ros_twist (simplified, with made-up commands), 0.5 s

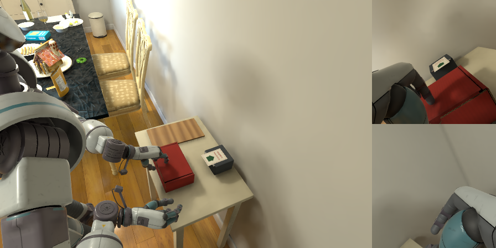R 309 -357 174, 90 3 -44, 12 -98 17, 10, tips 22 36 153, 23 80 155, 9 54 93. L 423 -112 85, 33 -11 -94, -88 32 -34, 28, tips 22 -26 153, 22 -94 154, 9 -54 86. Camera 33 -686 1015, 51 52 -69, 73 -68 3

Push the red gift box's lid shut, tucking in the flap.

right_twist: {linear: {x: 0.000, y: 0.000, z: 0.000}, angular: {x: 0.00, y: 0.00, z: 0.00}}
right_gripper: {position: 0.010}
right_thumb: {thumb_x: 0.000, thumb_y: 0.000, thumb_z: 0.000}
right_index: {index_x: 0.000, index_y: 0.000, index_z: 0.000}
right_middle: {middle_x: 0.000, middle_y: 0.000, middle_z: 0.000}
left_twist: {linear: {x: -0.001, y: 0.000, z: -0.012}, angular: {x: 0.00, y: 0.00, z: 0.00}}
left_gripper: {position: 0.037}
left_thumb: {thumb_x: 0.000, thumb_y: 0.002, thumb_z: 0.000}
left_index: {index_x: -0.002, index_y: -0.008, index_z: 0.000}
left_middle: {middle_x: 0.000, middle_y: 0.000, middle_z: 0.009}
